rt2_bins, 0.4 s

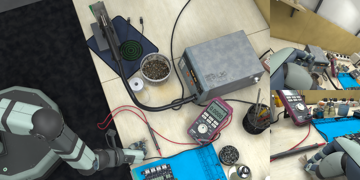R 569 -426 11, 50 51 -71, 71 -70 0, 0, tips 14 32 105, 14 44 106, 6 36 60, -8 34 53. L 543 105 382, -7 -97 -23, -99 4 14, 81, tips 13 10 103, 18 -89 104, 3 -89 105, -11 -90 102. Camera 461 -758 1355, 11 37 -92, 94 -33 -3

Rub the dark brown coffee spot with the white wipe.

0 130 126 128 128 128 128 254 128 128 128 128 128 128 128 128 128 128 128 128 128 128 128 128 128 128 0 128 128 128 128 128 128 128 128 128 128 128 128
